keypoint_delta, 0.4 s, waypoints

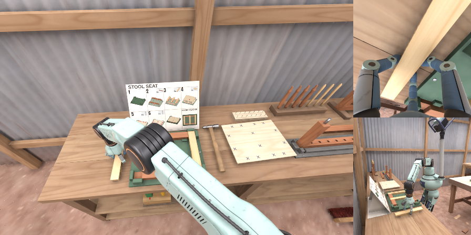R -304 769 402, 0 100 0, 100 0 8, 40, tips 0 -35 147, 20 15 144, -19 15 144. Base. Head -5 48. Camera 1563, 0 74 67, 100 0 0

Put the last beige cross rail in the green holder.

R500492500516499501484499499t500525490i493481493m507480493 B500500500
